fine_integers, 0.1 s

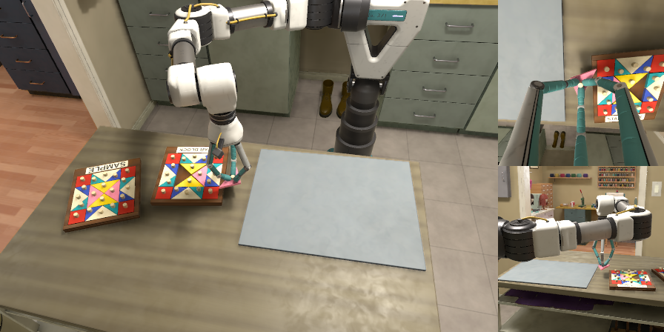R 577 -355 66, 0 0 -100, -42 -91 0, 7, tips 0 -11 198, 8 5 199, -8 5 199. Base. Camera 1143 -126 758, -65 -21 -73, -23 97 -7
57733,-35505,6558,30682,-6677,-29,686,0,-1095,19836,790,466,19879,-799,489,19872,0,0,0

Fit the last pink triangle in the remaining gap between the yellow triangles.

56934,-42915,6598,31121,-3560,-24,0,0,-455,19642,-70,-29,19563,53,-12,19559,0,-4,-1
